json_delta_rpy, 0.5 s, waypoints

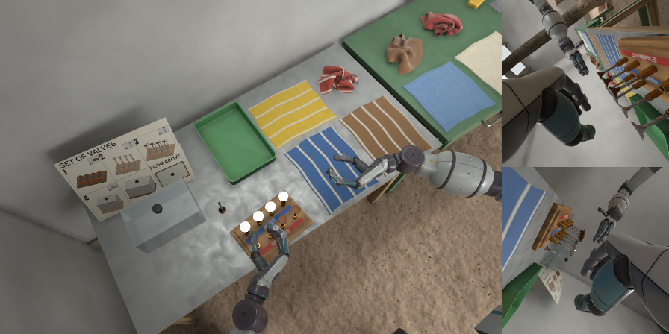R 798 -222 174, 88 47 -1, -47 88 0, 41, tips 21 27 153, 30 88 155, 6 89 154. L 747 137 209, 96 -29 -6, 29 96 3, 30, tips 21 -33 153, 30 -83 154, 6 -83 154. Base. Camera 526 261 1268, 37 -20 -91, -58 -81 -6

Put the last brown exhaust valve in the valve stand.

{"right": {"position": {"x": 0.0, "y": 0.2, "z": 0.1}, "grip": 0.35, "thumb": {"thumb_x": -0.1, "thumb_y": 0.1, "thumb_z": 0.0}}, "left": {"position": {"x": 59.9, "y": 77.0, "z": 0.7}, "rotation": {"roll": 1.6, "pitch": 7.2, "yaw": -7.5}, "thumb": {"thumb_x": -0.2, "thumb_y": -0.2, "thumb_z": 0.2}, "index": {"index_x": 0.0, "index_y": 0.1, "index_z": -0.3}, "middle": {"middle_x": 0.0, "middle_y": -0.2, "middle_z": -0.3}}}
